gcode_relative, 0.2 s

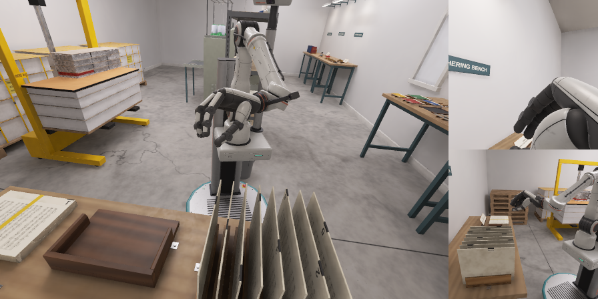R 603 -194 368, 62 -52 -58, -10 -79 61, 23, tips 22 42 177, 30 86 179, 6 87 178, -18 88 173, -39 100 155. Camera 1087 -243 616, -85 15 -51, 14 99 5

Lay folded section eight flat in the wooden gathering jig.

G91 G1 X9.8 Y10.3 Z-3.6 A-2.3 B5.4 C5.5 S15.9
M100 (thumb) 0.1 1.5 -2.0
M100 (index) 0.0 -5.7 -2.1
M100 (middle) 0.0 -1.6 -1.0
M100 (little) -0.1 -8.4 0.0
